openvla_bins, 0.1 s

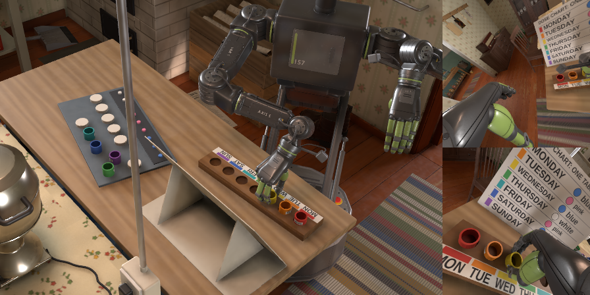R 147 140 1670, -4 74 67, -76 41 -51, 28, tips 15 25 124, 23 66 125, 6 69 125, -11 43 56, -22 42 51. L 454 -36 1531, -4 74 67, 26 -64 72, 96, tips 15 12 123, 21 -106 124, 4 -106 125, -13 -107 122, -28 -104 102. Base. Camera 1262, 4 -74 -67

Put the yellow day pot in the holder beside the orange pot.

128 128 128 128 128 128 33 128 128 128 128 128 128 128 128 128 128 128 128 128 128 128 128 128 128 128 128 128 255 128 128 128 128 128 128 128 128 128 128 128 128 128 128 128 128 128 128
